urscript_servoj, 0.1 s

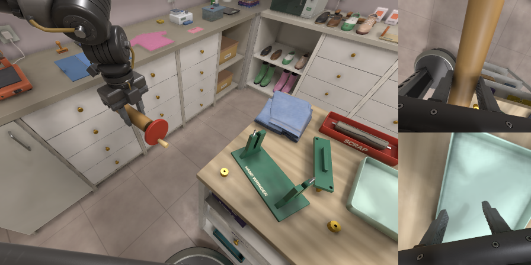R joints 90 97 -92 118 -83 -3 -152, 311 -582 91, 10 -1 -99, 99 -12 10, 62. L joints 126 32 -119 115 -69 23 48, 479 237 224, 0 0 -100, 84 -54 0, 40. Torso joints 737. Base. Camera 128 8 589, 65 7 -76, 10 -99 0
servoj([1.5743, 1.6918, -1.6016, 2.0668, -1.4546, -0.0610, -2.6443]) # right
rq_move(111) # right
servoj([2.1979, 0.5501, -2.0806, 2.0148, -1.2054, 0.4093, 0.8310]) # left
rq_move(162) # left
set_torso([0.737])
set_base([0.000, 0.000, 0.0000])

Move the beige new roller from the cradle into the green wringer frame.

servoj([1.5154, 1.7150, -1.5575, 2.0897, -1.4443, -0.0567, -2.6456]) # right
servoj([2.1995, 0.5497, -2.0797, 2.0154, -1.2064, 0.4101, 0.8320]) # left
rq_move(184) # left
set_torso([0.738])
set_base([0.000, 0.000, -0.0002])
